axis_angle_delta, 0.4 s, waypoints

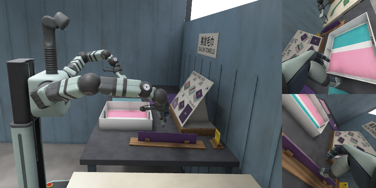R 644 -271 923, 19 7 -98, 30 95 13, 34, tips 13 16 104, 20 62 105, 5 63 105, -9 34 56. L 450 246 975, 0 -1 -100, -65 76 -1, 39, tips 13 -4 105, 13 -75 105, 5 -37 62, -9 -34 56. Base. Camera 405 -1241 1329, 12 96 -26, 99 -12 3

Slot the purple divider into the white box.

right position: 0.0 -0.1 0.0; rotation: 0.96 -0.27 -0.05 0.1; gripper: 3.4; thumb: 0.0 0.0 0.0; index: 0.0 0.0 0.0; middle: 0.0 0.0 0.0; ring: 0.0 0.1 -0.1
left position: 0.0 -0.1 0.1; rotation: 0.72 -0.68 0.09 0.1; thumb: 0.0 0.0 0.0; index: 0.0 0.0 0.0; middle: 0.0 0.0 0.0; ring: 0.1 0.0 0.0
base: 3.2 3.5 -4.6
